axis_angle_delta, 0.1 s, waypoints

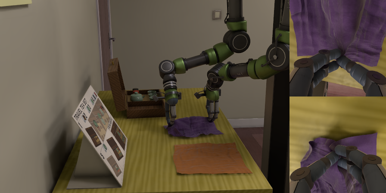R 369 -203 54, 0 0 -100, -9 -100 0, 0, tips 0 -7 146, 12 4 147, -12 5 147. L 178 -185 54, 0 0 -100, -9 -100 1, 0, tips 0 8 145, 12 -3 146, -12 -4 146. Base. Camera 907 1259 619, -26 -92 -27, -96 28 -3

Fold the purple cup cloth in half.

right position: 0.1 0.0 0.4; rotation: 0.03 1.00 0.01 0.1; thumb: 0.0 1.7 -0.8; index: 0.0 -1.2 -0.6; middle: 0.0 -1.3 -0.6
left position: 0.0 0.0 0.4; rotation: 0.97 0.08 -0.23 0.1; thumb: 0.0 -1.5 -0.7; index: 0.0 1.2 -0.5; middle: 0.0 1.1 -0.5
base: 0.0 -0.1 0.0
